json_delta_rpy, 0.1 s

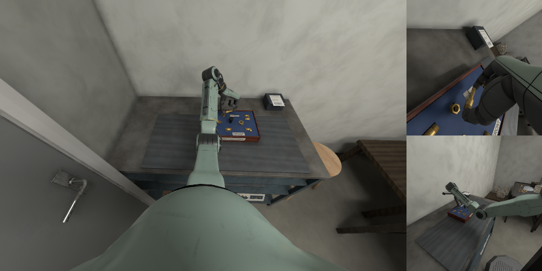R 739 -181 907, -20 -5 -98, 27 -96 0, 34, tips 19 19 149, 19 90 150, 8 54 75, -14 52 67. Base. Camera 104 -2 1486, 60 -2 -80, -3 -100 0

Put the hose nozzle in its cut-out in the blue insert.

{"arm": {"position": {"x": -0.3, "y": -9.1, "z": -1.2}, "rotation": {"roll": 0.0, "pitch": 0.0, "yaw": -4.1}, "grip": 0.16}}
